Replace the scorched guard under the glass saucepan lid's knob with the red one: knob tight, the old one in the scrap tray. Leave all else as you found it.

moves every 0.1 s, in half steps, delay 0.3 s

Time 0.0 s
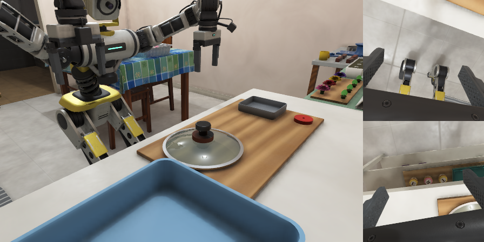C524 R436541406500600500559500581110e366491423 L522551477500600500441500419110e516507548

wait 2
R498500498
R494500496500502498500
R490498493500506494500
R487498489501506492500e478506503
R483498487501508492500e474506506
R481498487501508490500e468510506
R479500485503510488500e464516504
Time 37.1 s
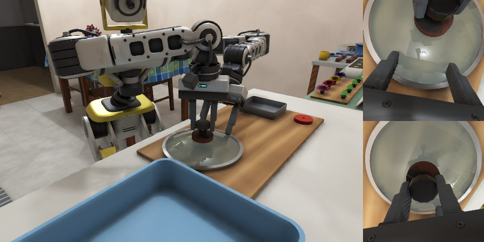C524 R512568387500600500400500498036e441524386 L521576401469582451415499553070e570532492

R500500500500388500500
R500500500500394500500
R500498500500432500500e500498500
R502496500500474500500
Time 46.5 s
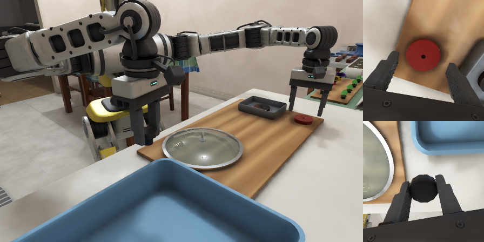C524 R482559358500600500448500415036e415523378 L594574427500600500415500553070e570525494

L500520498
L500508500
hold
hold
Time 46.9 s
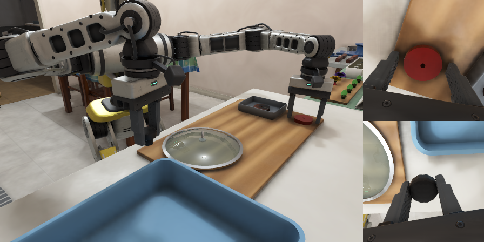C524 R482560358500600500448500415036e415523378 L594581426500600500415500553070e570528494

L500500500500500500460
L500500500500500500460
L500500500500500500460
L500500500500500500490
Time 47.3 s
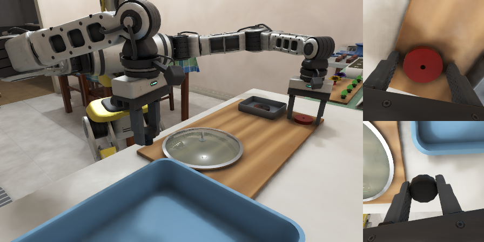C524 R482559358500600500448500415036e415523378 L594581426500600500415500553065e570528494

L500496500500500500490
L500482500500500500490e498486500
L498464498e496478500
L492440497
L479428489
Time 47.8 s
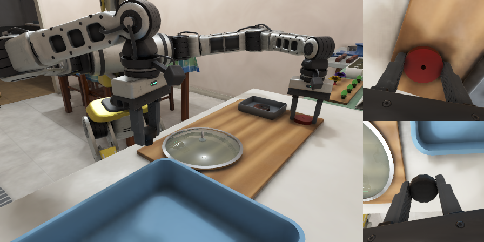C524 R482559358500600500448500415036e415523378 L594581426500600500415500553051e570527494

L450440477
L424464467
L409484460e488486473
L407494456e484482469
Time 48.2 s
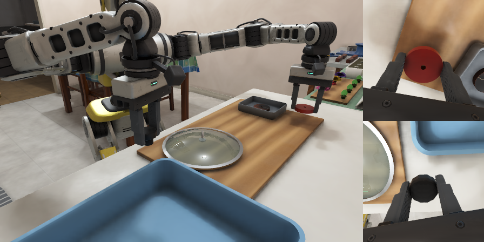C524 R482560358500600500448500415036e415522378 L592570425500600500415500553051e569522493

L405500456
L405500456
L405500456
L405498456
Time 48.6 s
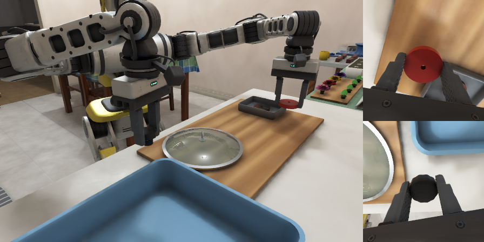C524 R482560358500600500448500415036e415523378 L572565416500600500415500553051e566518486

L405500456e471492452
L405498456e465488448
L407498456e461490448
L407498456e454490445
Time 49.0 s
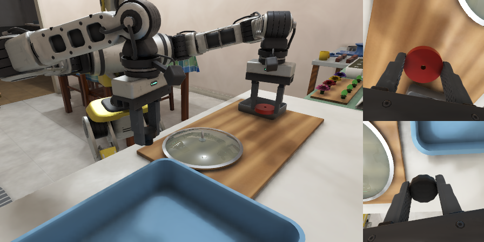C524 R482559358500600500448500415036e415523378 L551565406500600500415500553051e561517475

L405500456
L407500458
L415504461
L426508467
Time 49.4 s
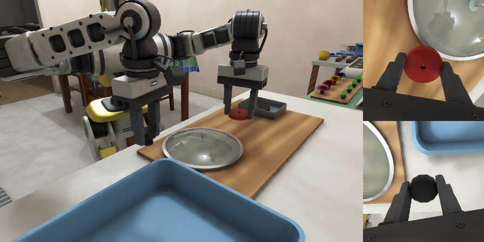C524 R482560358500600500448500415036e415523378 L534564397500600500415500553051e554515466

L448514475
L471518486
L490514495
hold
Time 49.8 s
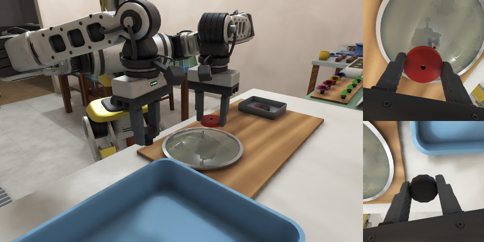C524 R482560358500600500448500415036e415523378 L514566388500600500415500553051e541516454

hold
hold
L502502500
L502504500
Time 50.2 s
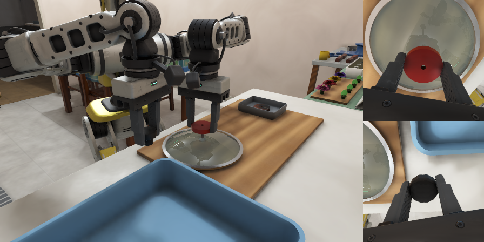C524 R482559358500600500448500415036e415523378 L512568387500600500415500553051e541517453

L502508500
L500512500
L500520500e502502502
L500526500
L500520500
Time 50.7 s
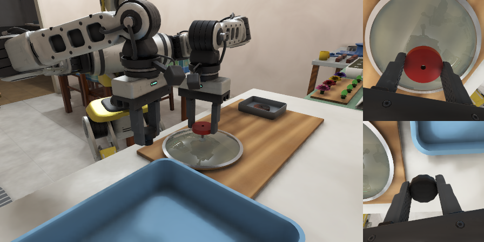C524 R482559358500600500448500415036e415523378 L512569387500600500415500553051e541518453

L500512498
L500506500
hold
L500500500
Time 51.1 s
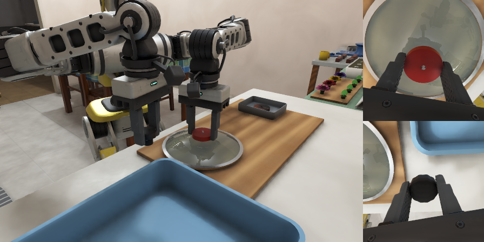C524 R482560358500600500448500415036e415523378 L512573387500600500415500553051e541519453

hold
L500500500500500500519
hold
hold
hold
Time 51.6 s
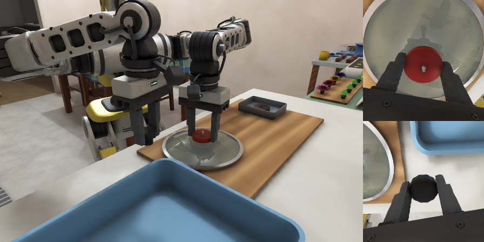C524 R482559358500600500448500415036e415523378 L512574387500600500415500553051e541519453

L500498502498500500500
L507494512490500505500
R504500504 L515488521481500511500
R521502521500494500500 L520488525475500516500
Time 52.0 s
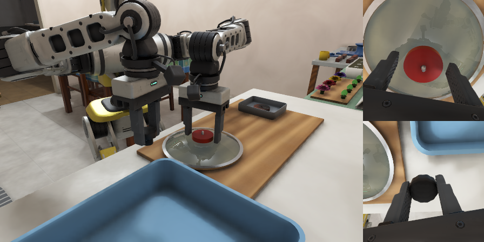C524 R482560358500600500448500415036e415523378 L512574387500600500415500553070e542519453

R541506540500486500500 L518490527473500518500
R560508554498480500500 L516494527473500520500
R570508566500476500500 L518498527473500520500
R576510569500474500500e563496518 L518504527471500520500
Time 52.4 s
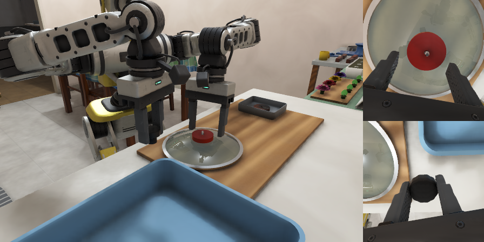C524 R487560363500600500452500412036e419523378 L516572392491598483415501553070e555520465

R574512569500474500500e565496522 L516510527471500518500
R570514566500476498500e560502522 L513514523473500518500
R560518556500480498500e551506521 L513518519475502518500
R545518539500488500500 L509522513483502513500
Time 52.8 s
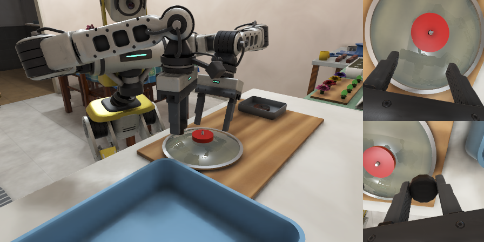C524 R502562377500600500469499405036e432522382 L519572398478590462415501552070e566526482

R528514526500494500500 L505524510492500506500
R513508511 L500516504
hold
L500506500500500498500
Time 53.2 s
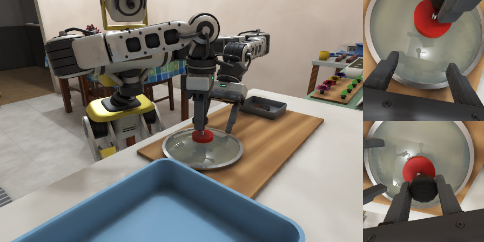C524 R512566387500600500479500402036e441524386 L521577401469582451415500553070e570533492

hold
hold
R500502498
R502506498
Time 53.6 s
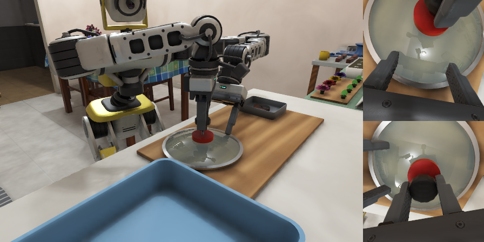C524 R512566387500600500479500402036e441524386 L521576401469581450415500553070e570533493

R502510498
R500510500
R500510500
R500508498500506500500
R500506498500544500500
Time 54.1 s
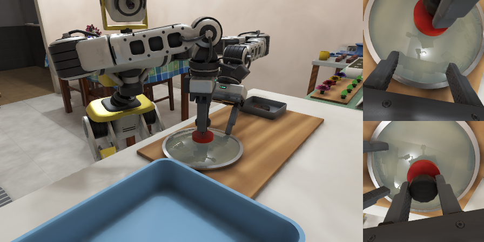C524 R512567387500600500479500402036e441525386 L521576401469581450415500553070e570533493

R500502500500586500500
R500502500500608500500e496494500
R500502500500612500500
R500502500500610500500
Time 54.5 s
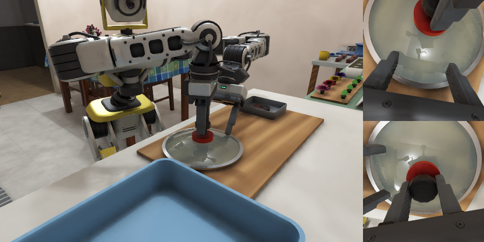C524 R512568387500600500467500406036e441525386 L521576401469581450415500553070e570533492

R500502500500610500500e496496500
R500502500502610500500
R500502500502612500500e498492500
R500502500500612500500
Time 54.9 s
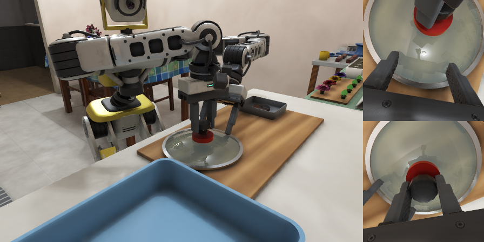C524 R512568387500600499409500458036e441525386 L521576401469581450415500553070e570533493

R500502500500610500500
R500502500500610500500e496496500
R500502500500610500500
R500502500500610500500
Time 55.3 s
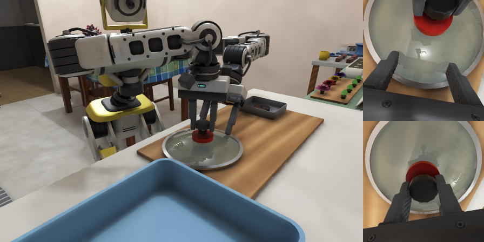C524 R512568387500600500407500537036e441523386 L521576401469581450415500553070e570533493

R500502500500612500500e500490502
R500502500500612500500 Le500494500
R500502500500610500500
R500502498500610500500
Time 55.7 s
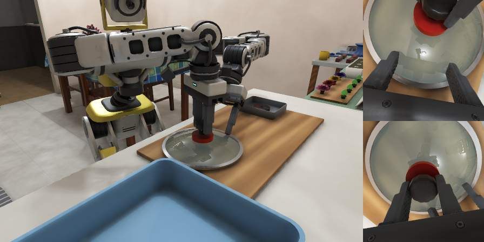C524 R512568387500600500472500596036e441522386 L521576401469581450415500553070e570533493

R500502498500612500500e502490502
R500502498500612500500
R500502498500610500500
R500502498500610500500
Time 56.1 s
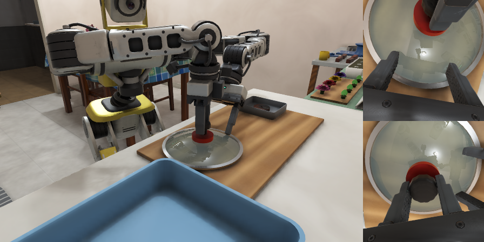C524 R512569387500600500551500586036e440520387 L521577401469581450415500553070e570532493

R500502498500612500500e502486504
R500502498500612500500
R500502498500610500500
R500502498500610500500
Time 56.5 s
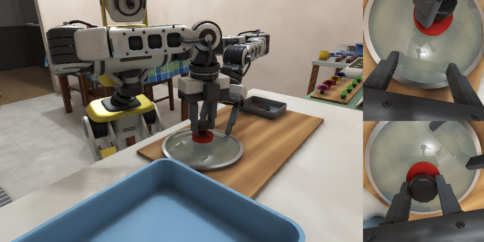C524 R512569387500600500595500532036e440519387 L521577401469581450415500553070e570532493

R500502498500612500500e500488504
R500502498500612500500
R500502498500604500500
R500502498500566500500
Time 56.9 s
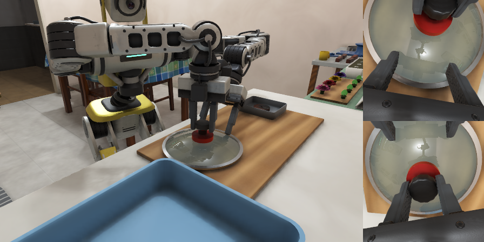C524 R512569387500600500583500445036e440516388 L521577401469581450415500553070e570532493

hold
hold
hold
R500502500500498500510
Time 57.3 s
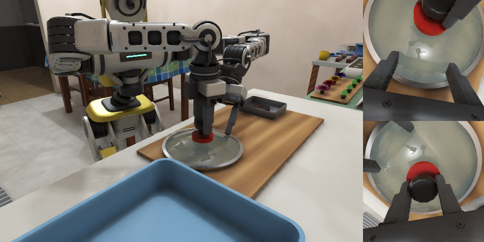C524 R512569387500600500538500407036e440515388 L521577401469581450415500553070e570532493

R500502500500488500500
R500502500500450500500e500500500
R500500500500410500500
R500500500500390500500
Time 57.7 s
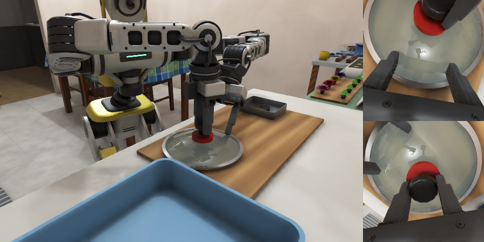C524 R512569387500600500538500408046e440515388 L521577401469581451415500553070e570532493

R500500500500388500500e500510496
R502500500500386500500
R500500500500386500500
R500502500500386500500e500508498
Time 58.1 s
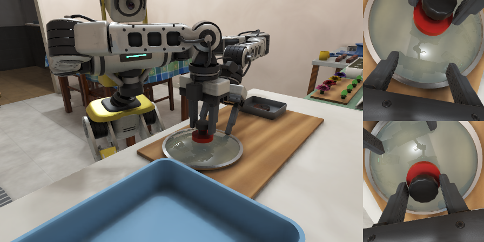C524 R512569387500600500586500449046e440517387 L521577401469581451415500553070e570532493

R500500498500388500500 L502506500
R502500500500388500500
R500500500500386500500
R500500500500386500500e500506498
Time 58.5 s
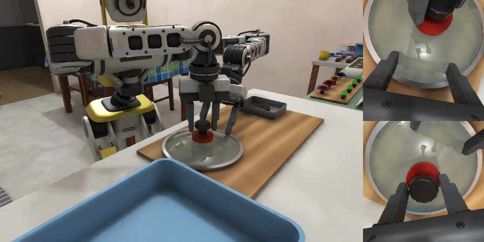C524 R512569387500600500595500530046e440519387 L521577401469581451415500553070e570532493

R500500498500386500500
R502500498500386500500
R500502500500388500500e502504500
R500500500498388500500
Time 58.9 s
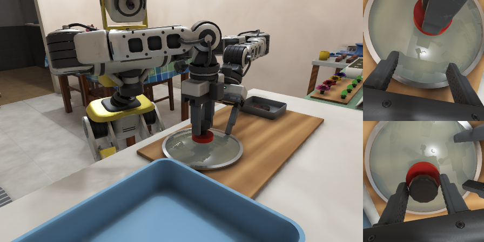C524 R512569387501600500542500591046e440521386 L521577401469581451415500553070e570532493

R500500500498386500500
R500500500500386500500
R500500500500386500500e504502500
R500500500500388500500
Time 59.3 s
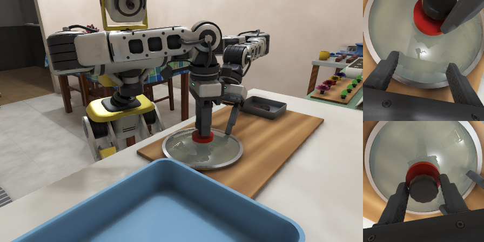C524 R512569387500600500462501592046e441522386 L521577401469581451415500553070e570532493

R502500500500388500500
R500502500500386500500
R500500500500386500500e500502500
R500500500500386500500
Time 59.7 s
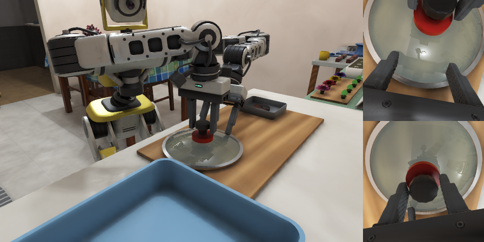C524 R512569387500600500406500534046e441524386 L521577401469581451415500553070e570532493

R502500500500386500500
R500502498500386500500e502500500
R500500498500394500500
R500500500500434498500
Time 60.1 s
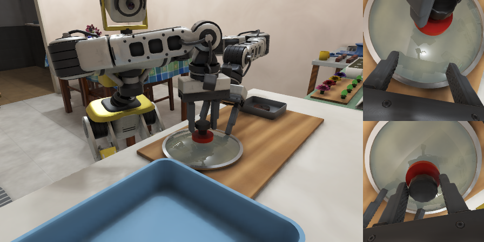C524 R512569387500600500412500453046e441525386 L521577401469581451415500553070e570532493

R500502500500476500460
R498500500500496500460
R500500500500508500490
R500500498500548500490
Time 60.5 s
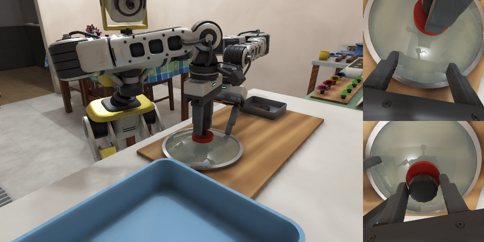C524 R512569387500600500453500412046e441525386 L521577401469581451415500553070e570532493

R500500500500588500490
R500500498500608500500e498492500
R500500498500612500500
R500500498500612500500
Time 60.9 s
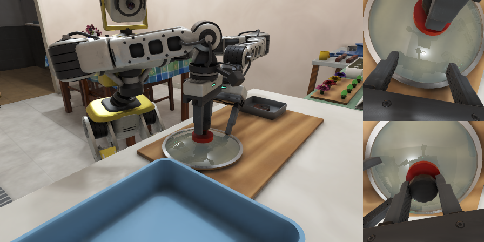C524 R512569387500600500436500423036e441525386 L521577401469581451415500553070e570532493

R500500498500612500500
R500500500500612500500e502490502
R500500500500612500500
R500500500500612500500
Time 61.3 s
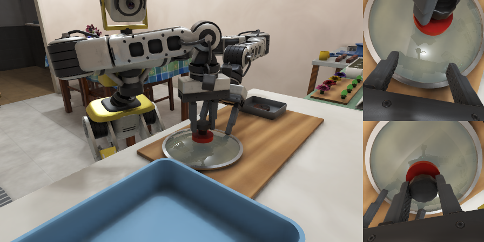C524 R512569387501600500401501484036e441524386 L521577401469581450415500553070e570532493

R498500498502612500500e498492500
R498500498502612500500
R498500500500614500500
R500500500500614502500
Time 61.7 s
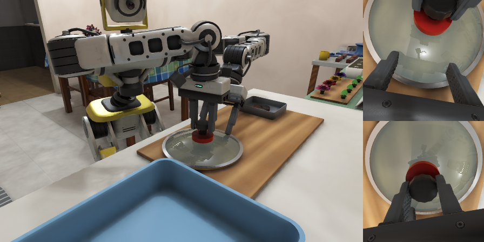C524 R512569387500600499428501569036e440523386 L521577401469581451415500553070e570532493

R500500500502612500500e500490502
R500500500502612500500
R500500500502612500500
R500500500502612500500e498488502
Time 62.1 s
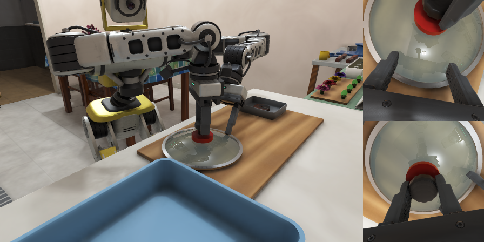C524 R512569387500600499502501600036e440521386 L521577401469581451415500553070e570532493

R500500500502612500500
R500500500502612500500
R500500500500612500500
R500500500500612500500e498490502
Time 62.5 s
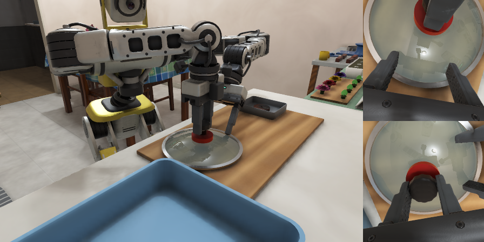C524 R512569387500600499574500567036e440519387 L521577401469581451415500553070e570532493

R500500500500612498500
R500500500500612500500
R500500500500612500500e498488504
R500500500500612498500
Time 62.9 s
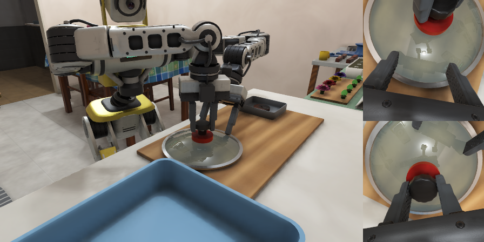C524 R512569387500600500600500491036e440517387 L521577401469581451415500553070e570532493

R500500500500604500500
R502500500500566500500
R502500500500526500500
hold
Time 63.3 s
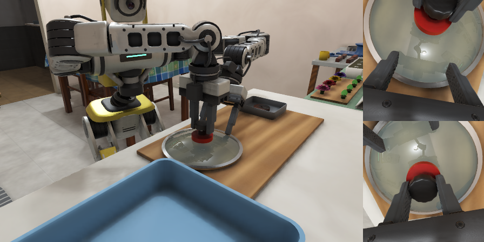C524 R512569387500600500569500428036e440516388 L521577401469581451415500553070e570532493

hold
R500500500500498500510
R500500500500488500500
R500500500500450500500e498498500
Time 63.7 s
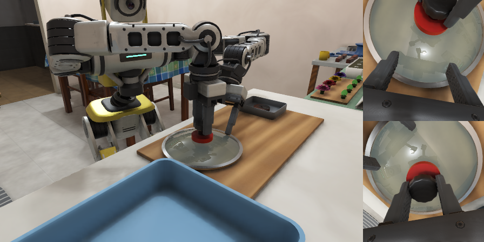C524 R512569387500600500545500411036e440516388 L521577401469581451415500553070e570532493

R500502498500410500500
R500500498500392500500
R500502500500388500500e500512496
R500500500500386500500
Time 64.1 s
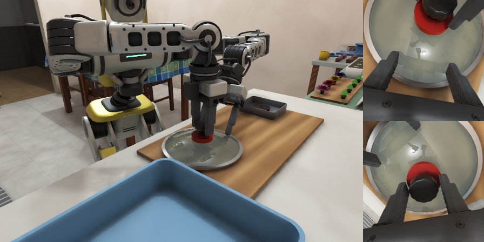C524 R512569387500600500565500424046e440516388 L521577401469581451415500553070e570532493

R500500500500386500500
R500500498500388500500e500506498
R500502500500388500500
R500500500500386500500
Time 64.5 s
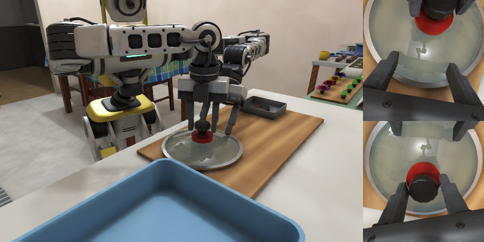C524 R512569387500600500600500497046e440519387 L521577401469581451415500553070e570532493

R500502500500386500500e502508498
R502500500500386500500
R500500500500386500500
R500500500500388500500e504504500
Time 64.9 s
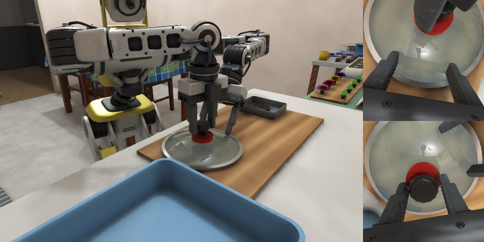C524 R512569387500600500570500572046e440520386 L521577401469581451415500553070e570532493

R500500498500388500500
R502500500500386500500
R500502500500386500500
R500500500498386500500e502502500
